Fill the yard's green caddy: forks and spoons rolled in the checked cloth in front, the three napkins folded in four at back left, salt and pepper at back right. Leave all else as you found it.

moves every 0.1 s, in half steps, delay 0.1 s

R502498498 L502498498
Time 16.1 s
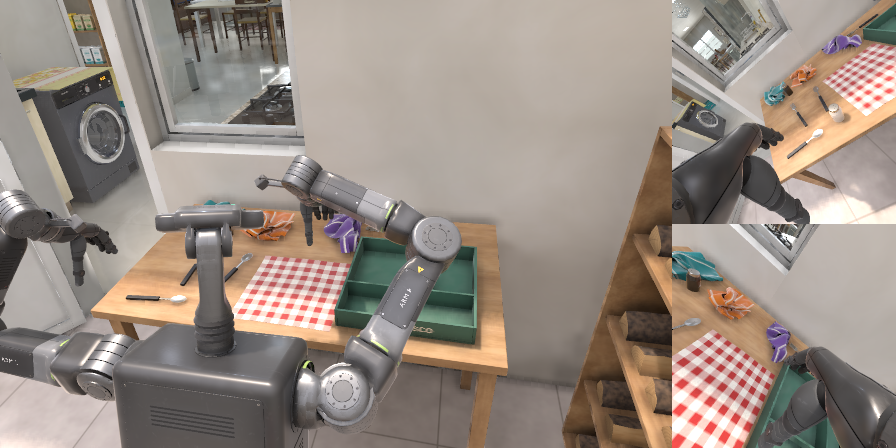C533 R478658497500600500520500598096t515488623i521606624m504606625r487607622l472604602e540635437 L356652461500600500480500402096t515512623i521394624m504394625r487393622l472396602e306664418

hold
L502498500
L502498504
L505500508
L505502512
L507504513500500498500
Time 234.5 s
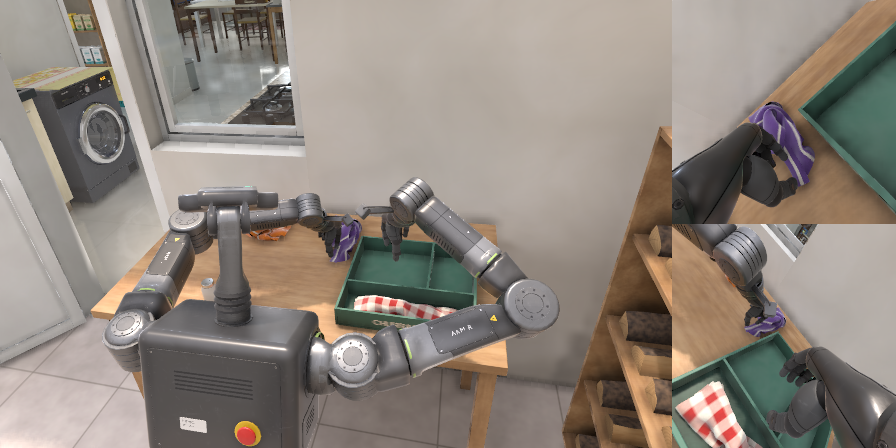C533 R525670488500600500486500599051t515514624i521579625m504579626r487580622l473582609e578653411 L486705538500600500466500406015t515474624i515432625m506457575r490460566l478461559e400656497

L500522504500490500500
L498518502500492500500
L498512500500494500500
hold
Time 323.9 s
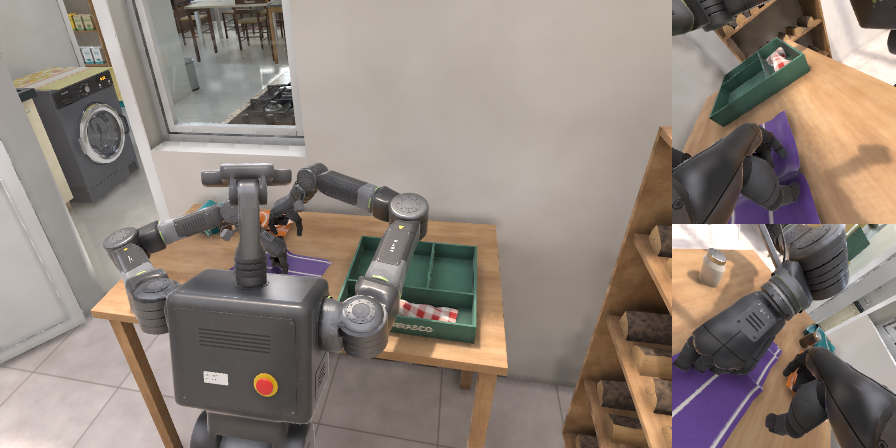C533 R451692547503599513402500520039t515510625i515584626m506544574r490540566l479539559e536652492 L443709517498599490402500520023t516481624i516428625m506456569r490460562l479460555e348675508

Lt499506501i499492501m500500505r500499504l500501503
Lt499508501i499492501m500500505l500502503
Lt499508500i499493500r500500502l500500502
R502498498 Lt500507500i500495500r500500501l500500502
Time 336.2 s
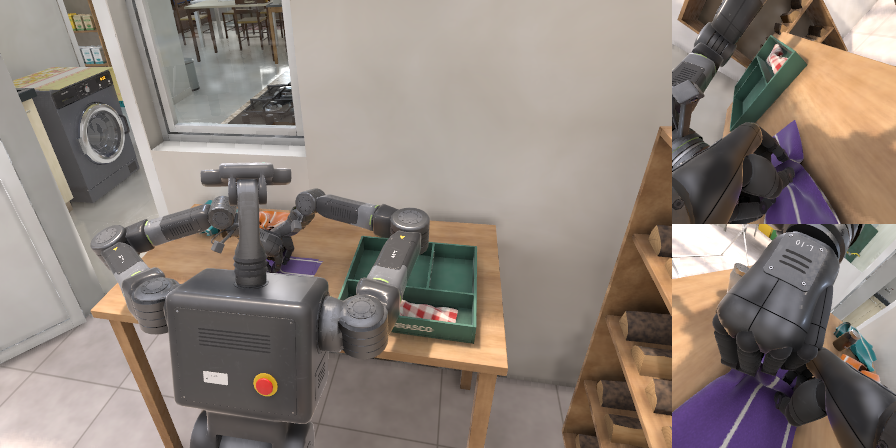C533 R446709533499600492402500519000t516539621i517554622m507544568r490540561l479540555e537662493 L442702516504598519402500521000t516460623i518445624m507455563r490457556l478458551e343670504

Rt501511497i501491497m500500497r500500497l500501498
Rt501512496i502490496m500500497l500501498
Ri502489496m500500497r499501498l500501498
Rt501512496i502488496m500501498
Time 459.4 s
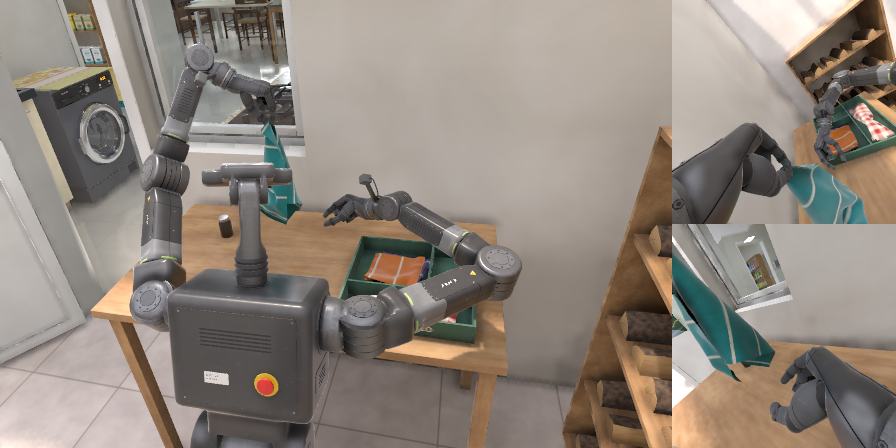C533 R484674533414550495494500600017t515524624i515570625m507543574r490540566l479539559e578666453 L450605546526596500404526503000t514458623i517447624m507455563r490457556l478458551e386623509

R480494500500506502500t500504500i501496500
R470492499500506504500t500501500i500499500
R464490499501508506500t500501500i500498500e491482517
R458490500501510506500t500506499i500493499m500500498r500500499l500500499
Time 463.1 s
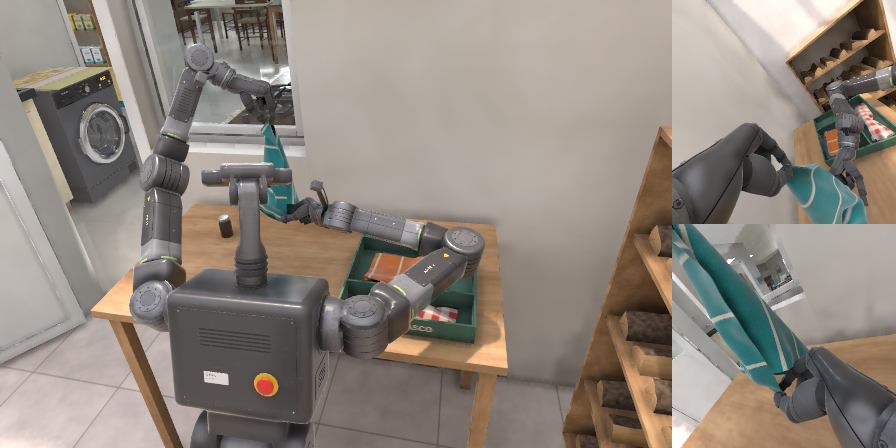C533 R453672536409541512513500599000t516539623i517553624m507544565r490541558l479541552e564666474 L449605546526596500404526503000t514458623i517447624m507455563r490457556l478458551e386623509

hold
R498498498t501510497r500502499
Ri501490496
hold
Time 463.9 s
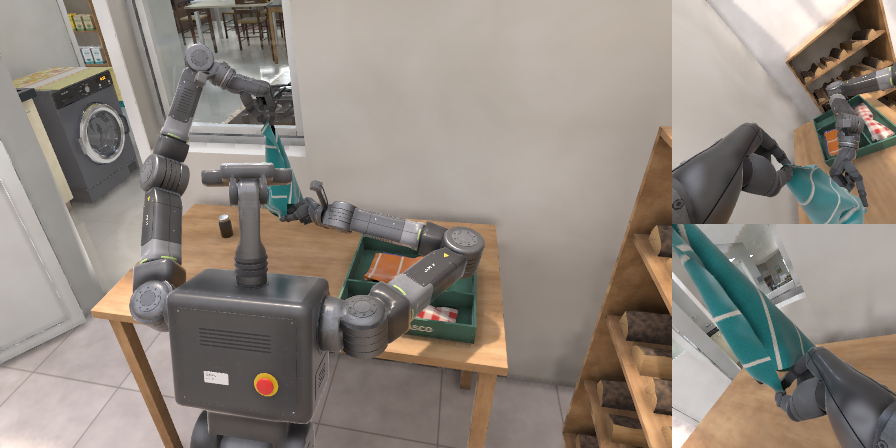C533 R453672536409540512513500599000t515540623i517553625m507545563r490543556l478542551e564666474 L449605546526596500404526503000t514458623i517447624m507455563r490457556l478458551e386623509

R506494499502500496500t502511496i502488495 L494500501498498500500
R512492501501500494500 L488500505496494498500
R516490501501500492500 L483502507494492499500
R518488502501500490500 L481502508494490499500
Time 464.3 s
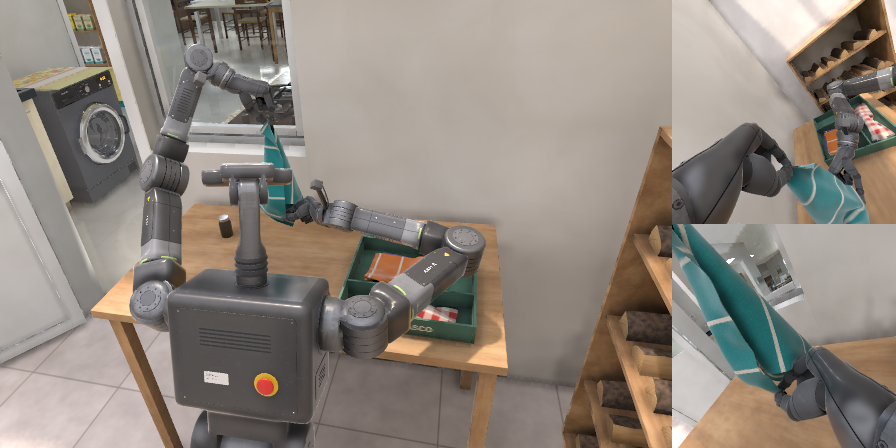C533 R455672537410543512513499599000t515541623i517553625m507545563r490543556l478542551e565664473 L448605547527596498404527500000t514458623i517447624m507455563r490457556l478458551e385623509

R520484502501498488500 L479502510494488499500
R524484504501498486500e505460488 L477504510492488499500
R526482504501498486500 L475506512490486497500
R526480504501498484500 L475506512490486497500
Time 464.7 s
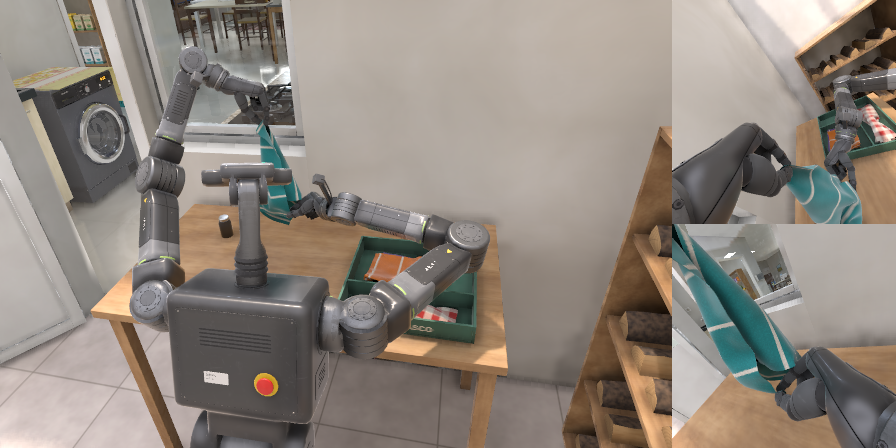C533 R458670537413549512512498599000t515541623i517553625m507545563r490543556l478542551e566659471 L445606549528596496404527493000t514458623i517447624m507455563r490457556l478458551e383625510

R526478504501498484500 L473506514490484497500
R529476506502498482500 L473506514490484499500
R531476505502498482500 L469508517488482497500
R533476505502498480500 L471510516488482497500
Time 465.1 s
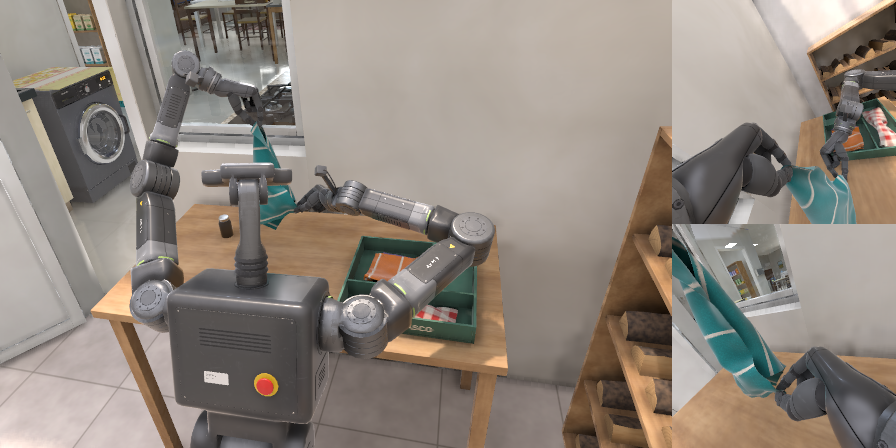C533 R465666539420559511510495599000t515541623i517553625m507545563r490543556l478542551e567651468 L439608552530595492406528479000t514458623i517447624m507455563r490457556l478458551e378627510

R533474507502498480500 L469512517488480497500e470512499
R531470507502498480500 L471514516488480497500
R531466509502498480500 L469516517488480497500
R529464510502498478500 L471518516488480497500
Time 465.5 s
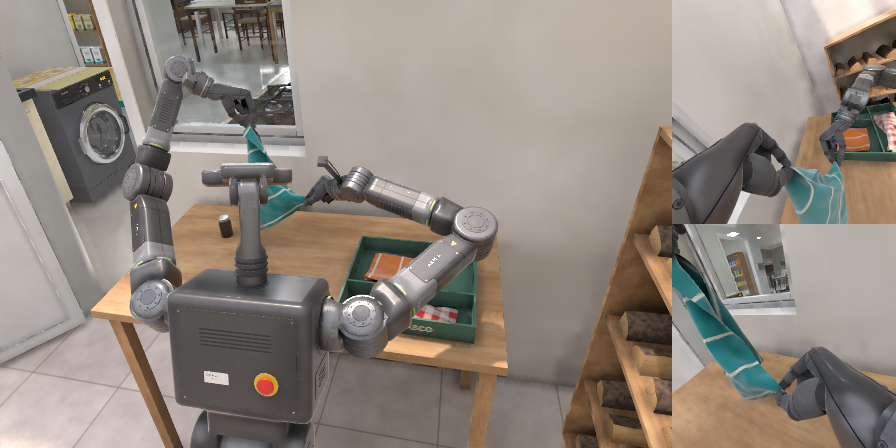C533 R471662540428569511508493599000t515541623i517553625m507545563r490543556l478542551e567646466 L433610556534593488411528465000t514458623i517447624m507455563r490457556l478458551e372630510

R527464510502498478500 L473520516486480497500
R527462510502498478500e488470501 L473522514486480497500
R525460510502498478500e488468499 L475524514486480497500
R525458510502498478500e484466501 L477524514488480497500
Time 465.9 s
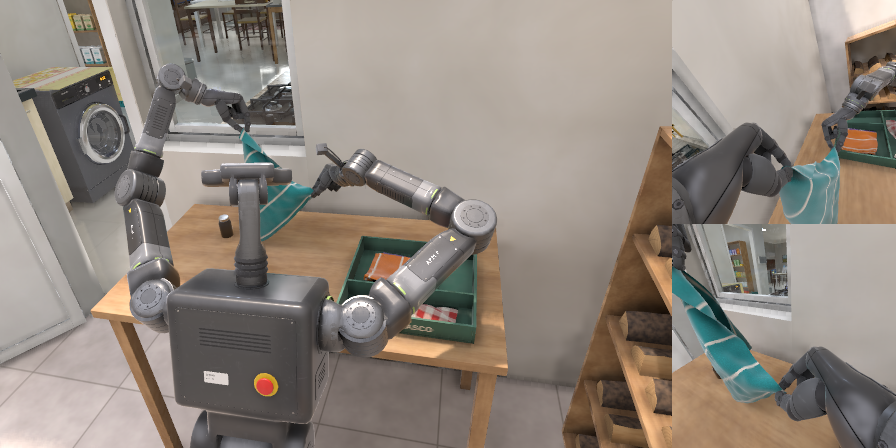C533 R476656543437577511506491599000t514541623i517553625m507545563r490543556l478542551e566642466 L429614559537592484416526452000t514458623i517447624m507455563r490457556l478458551e367633510

R521458512502498478500 L479526514488480497500
R519458512502498480500 L483526513488480497500
R517456513502498480500 L485528511486480497500
R517456513502498480500 L487528509486480497500
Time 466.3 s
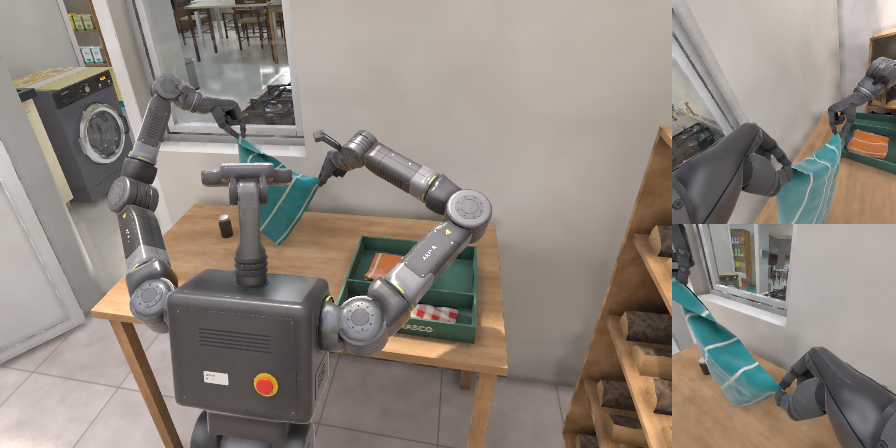C533 R481648546450586511503488599000t514541623i517553625m507545563r490543556l478542551e562635467 L425620563542589481425522438000t515458623i517447624m507455563r490457556l478458551e360639510

R515458513502498480500 L487528509488482497500
R511458513502498480500 L489526509488482497500
R509460513500498482500 L493526509490482497500
R507460511502498482500 L495526506490484497500
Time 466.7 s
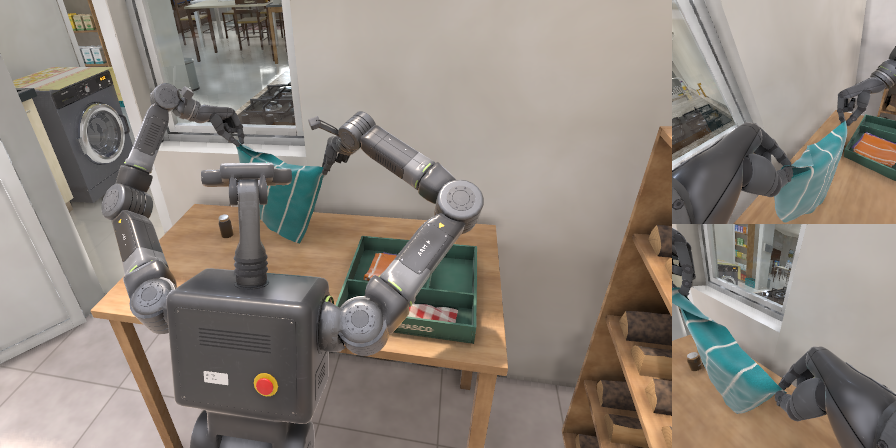C533 R484641549462592512499487599000t514541623i517553625m507545563r490543556l478542551e556629469 L422626565546586479434518427000t515458623i517447624m507455563r490457556l478458551e356643509

R507464511503500484500 L497524506490484497500
R505464512503500484500 L499524506490484497500
R505466512501500486500 L500520504490486499500
R503470510501498486500e469476509 L500520504492488499500
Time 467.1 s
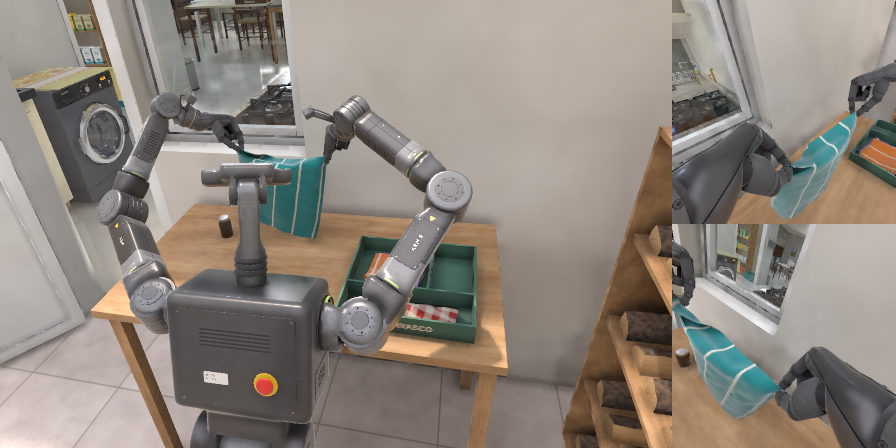C533 R486634551472595512497486599000t514542623i517553625m507545563r490543556l478542551e550625471 L422631566550584478442514419000t515458623i517447624m507455563r490457556l478458551e353647508

R501472508501498488500e472480506 L500516502492488499500
R501476506503498490500e474480506 L502516502494490499500
R498478504501500492500 L502512500494492499500
R500482504501500492500 L502510502496494498500
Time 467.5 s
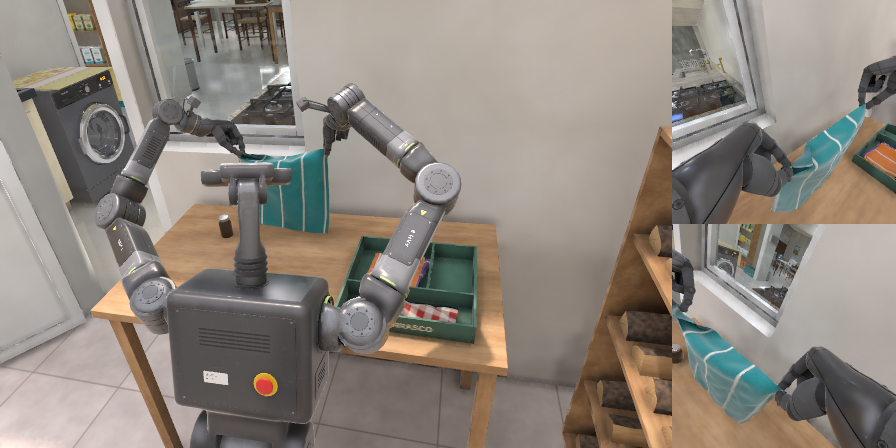C533 R486629554480597513495486599000t514542623i517553625m507545563r490543556l478542551e546621471 L422634567553582478448510415000t515458623i517447624m507455563r490457556l478458551e351649507

L502504500498496500500
hold
hold
hold
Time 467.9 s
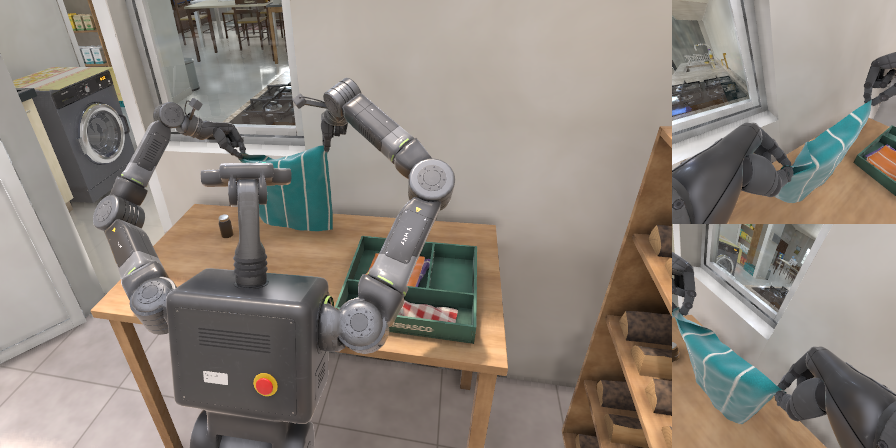C533 R486628554482598513494486599000t514542623i517553625m507545563r490543556l478542551e544620472 L422636568553582478451509414000t515458623i517447624m507455563r490457556l478458551e351649507

L502496496
L502496496e500496498
R504498498 L506496496e502494500
hold
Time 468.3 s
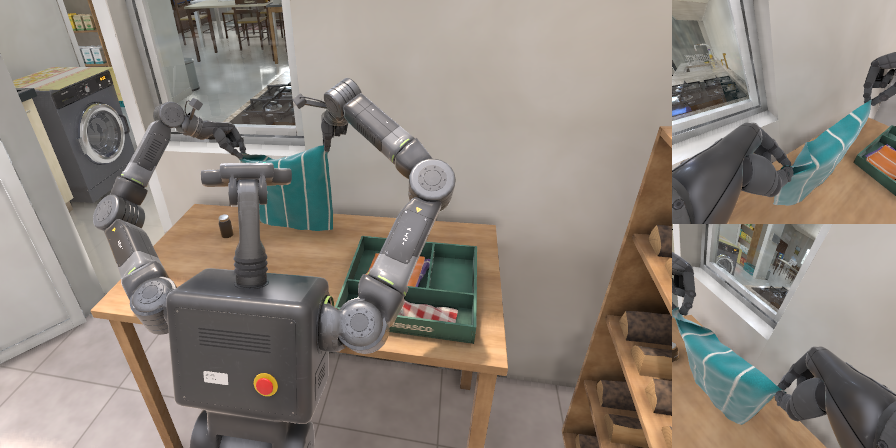C533 R486628554482598513494486599000t514542623i517553625m507545563r490543556l478542551e544620472 L422636568553582478450509414000t515458623i517447624m507455563r490457556l478458551e351649507

L504496496
hold
R502496496
R502496496
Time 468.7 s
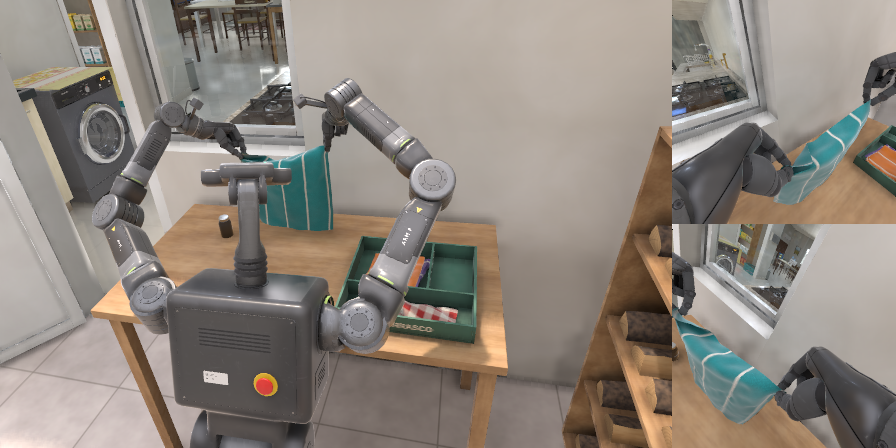C533 R486628554482598513495486599000t514542623i517553625m507545563r490543556l478542551e544620471 L422635567553582478450509414000t515458623i517447624m507455563r490457556l478458551e350648507

hold
hold
hold
hold
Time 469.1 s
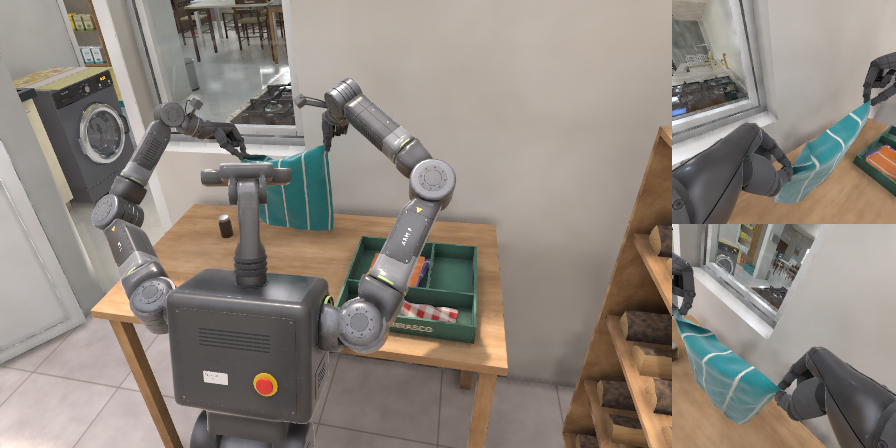C533 R486628554482598513495486599000t514542623i517553625m507545563r490543556l478542551e544620471 L422635567553582478450509414000t515458623i517447624m507455563r490457556l478458551e350648507

hold
hold
R502504498 L502504500
R502512500 L502512500
R502522502 L502520502
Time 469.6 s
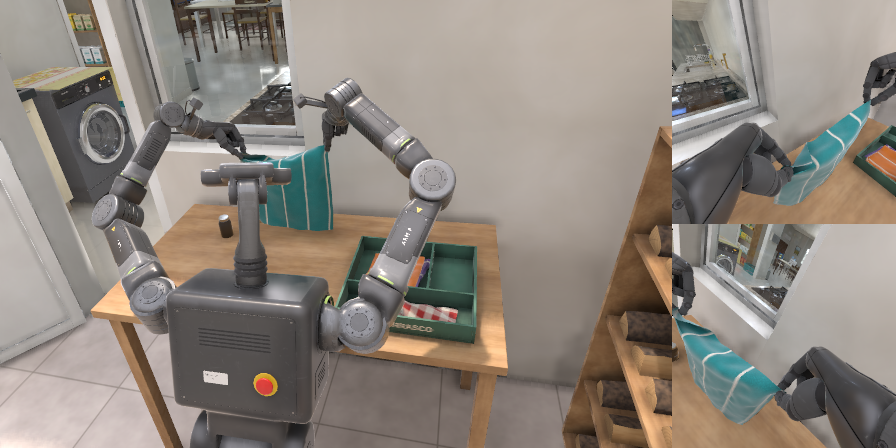C533 R486628554482598513494486599000t514542623i517553625m507545563r490543556l478542551e545620471 L422636568553582478450509414000t515458623i517447624m507455563r490457556l478458551e350649507

R502526502 L502524502
R502532502 L502530502
R502534498 L500536500
R499538492 L497540492
